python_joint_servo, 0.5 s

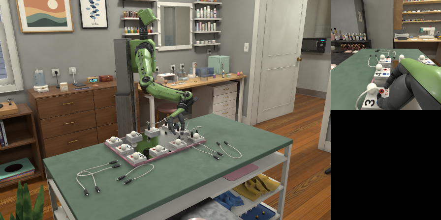R joints 10 58 59 -86 141, 320 -775 910, 18 -58 -80, -87 -47 15, 12, tips 16 27 125, 15 66 125, 7 43 73, -10 40 66. Torso joints 727. Base. Camera 351 -2027 1415, -7 95 -29, 100 7 -2
arm.servo_j([0.169, 1.005, 1.024, -1.507, 2.462])
arm.gripper.move(0.012)
arm.move_thumb(0.016, 0.027, 0.125)
arm.move_index(0.015, 0.066, 0.125)
arm.move_middle(0.007, 0.043, 0.073)
arm.move_ring(-0.010, 0.040, 0.066)
torso.move(0.727)
base.move(0.000, 0.000, 0.000)

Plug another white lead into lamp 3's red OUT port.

arm.servo_j([0.097, 1.083, 1.105, -1.438, 2.225])
arm.gripper.move(0.013)
arm.move_thumb(0.016, 0.027, 0.124)
arm.move_middle(0.007, 0.043, 0.074)
arm.move_ring(-0.010, 0.040, 0.065)
